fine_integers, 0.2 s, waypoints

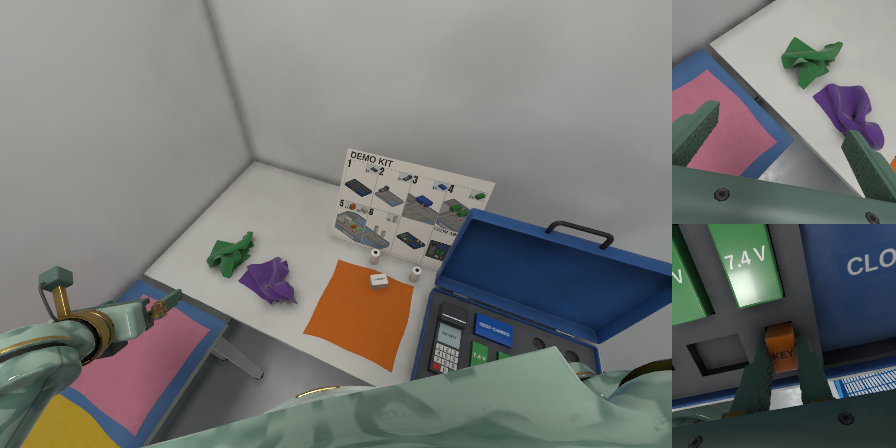R 66 -401 51, 1 0 -100, -58 -81 0, 21. L 353 298 278, 67 0 -74, -1 -100 -1, 110. Base. Head -12 52. Camera 95 -15 749, 61 -12 -78, -20 -98 0
6616,-40123,5140,29888,-9606,131,2126,35313,29800,27774,-29297,131,-11207,11000,0,0,0,-2011,9001

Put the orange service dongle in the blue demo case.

6616,-40121,4708,29892,-9599,134,1749,35324,29814,27778,-29295,131,-11207,11000,-7,2,-2,-2007,9001
